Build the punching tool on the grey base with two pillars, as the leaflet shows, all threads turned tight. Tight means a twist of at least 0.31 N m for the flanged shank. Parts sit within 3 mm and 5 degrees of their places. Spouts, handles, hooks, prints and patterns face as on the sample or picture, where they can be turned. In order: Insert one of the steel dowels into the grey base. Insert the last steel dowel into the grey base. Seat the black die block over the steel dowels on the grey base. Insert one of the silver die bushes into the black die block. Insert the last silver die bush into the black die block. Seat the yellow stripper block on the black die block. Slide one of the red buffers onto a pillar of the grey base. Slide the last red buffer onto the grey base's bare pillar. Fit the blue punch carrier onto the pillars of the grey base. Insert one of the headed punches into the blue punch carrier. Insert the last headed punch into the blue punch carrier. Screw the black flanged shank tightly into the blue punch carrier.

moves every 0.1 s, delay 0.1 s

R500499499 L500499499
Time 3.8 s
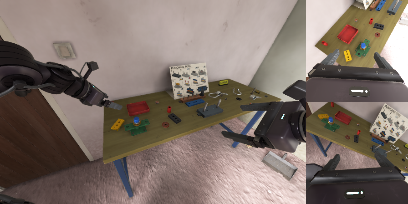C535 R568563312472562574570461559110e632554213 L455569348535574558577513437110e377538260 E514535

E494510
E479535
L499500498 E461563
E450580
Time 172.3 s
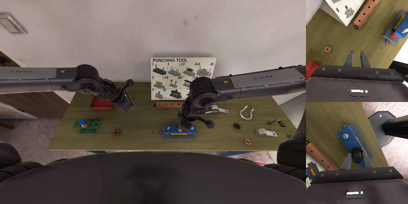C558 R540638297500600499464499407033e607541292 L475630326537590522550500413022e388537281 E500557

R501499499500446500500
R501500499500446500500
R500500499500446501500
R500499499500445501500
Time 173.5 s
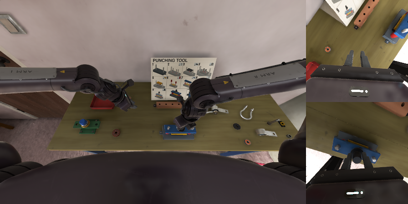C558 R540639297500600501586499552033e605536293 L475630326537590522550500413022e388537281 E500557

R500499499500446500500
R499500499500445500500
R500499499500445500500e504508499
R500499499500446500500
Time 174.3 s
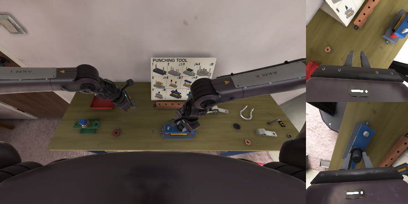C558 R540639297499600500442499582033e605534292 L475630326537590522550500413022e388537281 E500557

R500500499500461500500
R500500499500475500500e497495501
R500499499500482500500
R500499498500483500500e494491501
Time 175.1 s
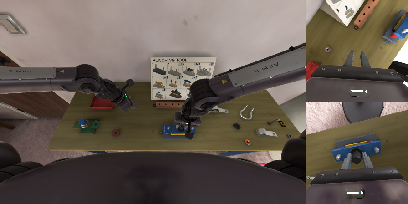C558 R539639297499600500400499509033e593517293 L475630326537590522550500413022e387537281 E500557

hold
R502500499500500501467
hold
R501500499
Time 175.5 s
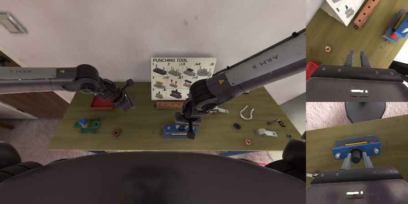C558 R540638297500600500400500506033e588511292 L475630326537590522550500413022e388537281 E500557

hold
hold
hold
hold
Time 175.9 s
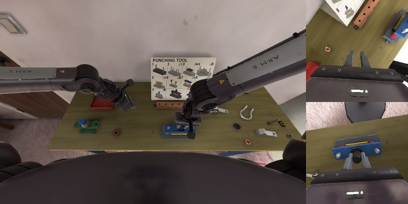C558 R540638297499600500400499505025e588511292 L475630326537590522550500413022e388537281 E500557

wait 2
R500500499500504500500
R500500500500522500500e519519503
R500500500500543500500e536541504
R500500500500552500500e540551502
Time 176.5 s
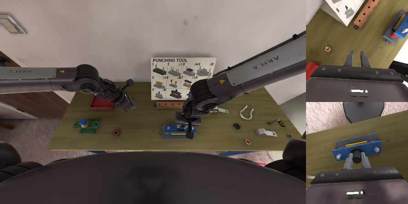C558 R540638297499600500402500519025e591514292 L475630326537590522550500413022e388537281 E500557

R501500500500554500500e534553499
R501500500500555500500e524545498
R500500500500555500500
R500500500501555500500
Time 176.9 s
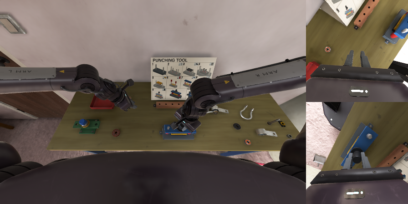C558 R540638297499600500446500584025e605535292 L475630326537590522550500413022e387537281 E500557

R500500500501554500500
R500500500500554500500
R500500500500555500500e499502501
R501500500501555500500e498498501
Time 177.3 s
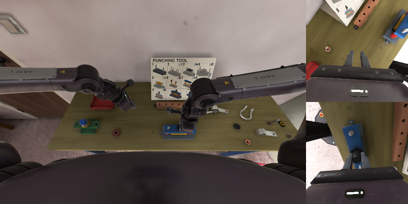C558 R540639297500600500525500597025e607540292 L475630326537590522550500413022e388537282 E500557

R501500500500554500500
R501500500500554500500
R501500499501554500500e498504501
R500500499500554500500
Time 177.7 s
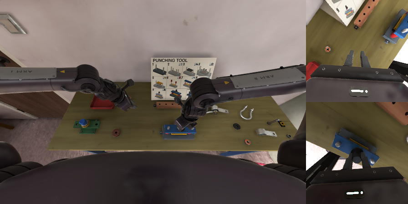C558 R541639297500600500588500547025e608541292 L475630326537590522550500413022e388537282 E500557

R500500499500554500500
R500500499500554500500
R500500499500554500500e499504501
R500500499500555500500
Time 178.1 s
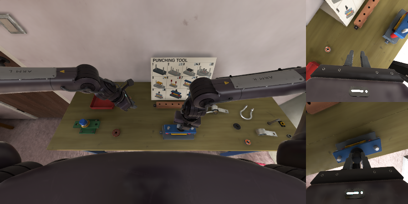C558 R540638297500600500595500468025e608543292 L475630326537590522550500413022e388537281 E500557

R500500499500555500500
R500500499500554500500e498498501
R500500499500554500500e498492501
R500500499500554500500
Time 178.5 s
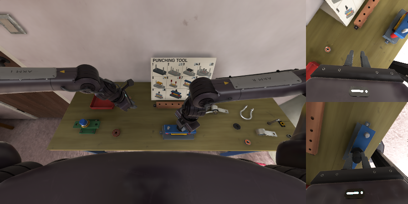C558 R540639297501600500541500409025e608544292 L475630326537590522550500413022e388537281 E500557

R500500499500554500500e500503500
R500500499500555500500
R500500500500554500500
R500500500500554500500
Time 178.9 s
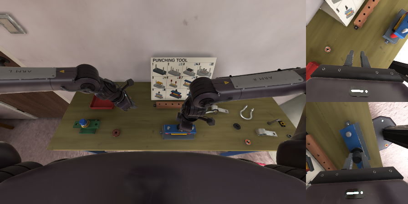C558 R540638297500600499461500408025e608544292 L475630326537590522550500413022e388537281 E500557

R500500500500555500500e503503499
R500500500500555500500
R500500500500550500510
R500500500500532500508
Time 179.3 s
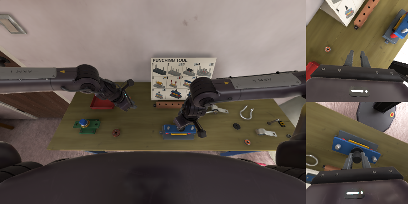C558 R540639297500600499406500466025e609546291 L475630326537590522550500413022e388537282 E500557

hold
hold
hold
hold
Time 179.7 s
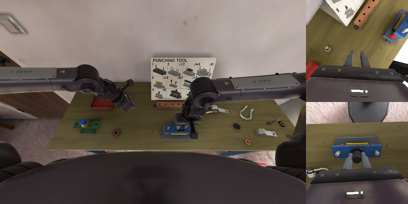C558 R540639297500600499400500494033e609547291 L475630326537590522550500413022e388537282 E500557

hold
hold
hold
R500499499500478500500e499497501
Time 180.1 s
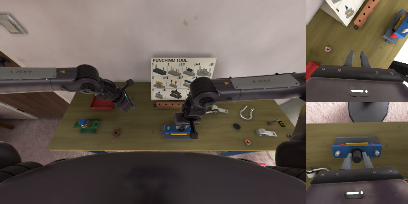C558 R540639297500600499400500493033e609547291 L475630326537590522550500413022e388537281 E500557

R500499499500455500500
R500500499500446500500e498494502
R500500498500446500500
R501499499500446500500
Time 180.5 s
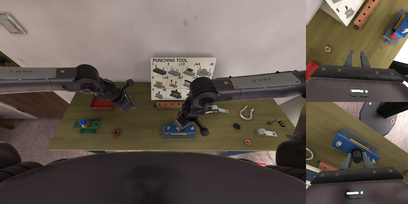C558 R540639297500600499424499435033e609546291 L475630326537590522550500413022e388537281 E500557

R501499499500446500500e499493501
R500500499500446500500
R500500499500446500500
R500499499500446500500e499494501
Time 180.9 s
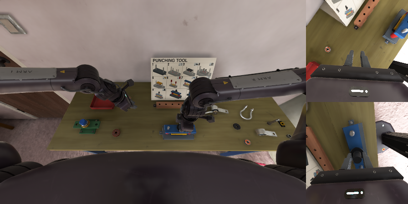C558 R540639297501600499496499400033e608543292 L475630326537590522550500413022e388537281 E500557

R500499499500446500500
R500500499500446500500
R500500499500446500500e499493501
R500499499500446500500
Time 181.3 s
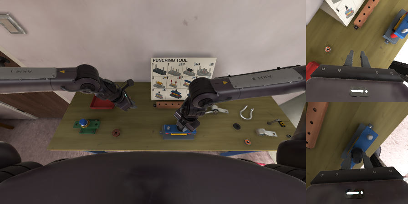C558 R540639297501600500570499429033e607541292 L475630326537590522550500413022e388537281 E500557

R501499499500445500500
R500500499500445500500e497494501
R500500499500446500500
R500499499500446500500
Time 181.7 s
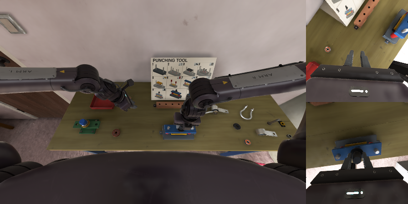C558 R540639297501600500600499503033e606538293 L475630326537590522550500413022e388537281 E500557

R500499499500446501500e498493499
R500499499500446501500
R500499499500446500500
R501500499500446500500
